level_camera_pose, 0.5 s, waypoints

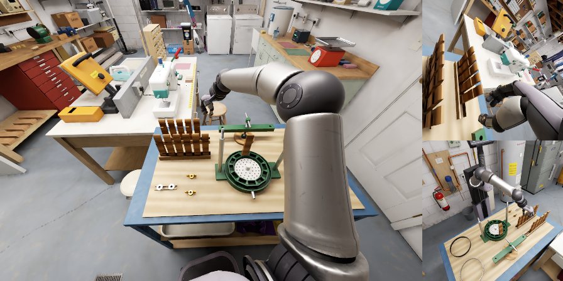R -16 392 527, 2 100 -4, -62 4 78, 23, tips 13 21 104, 20 57 105, 5 57 105, -8 34 56. Base. Head -16 47. Camera 1500, 0 73 68, 100 0 0
R496598382502600496438504578023t500500500i500500500m500500500r500500500 B500500500 E500500

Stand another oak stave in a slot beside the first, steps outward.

R480613394525597501495500600023i500500501m500501500
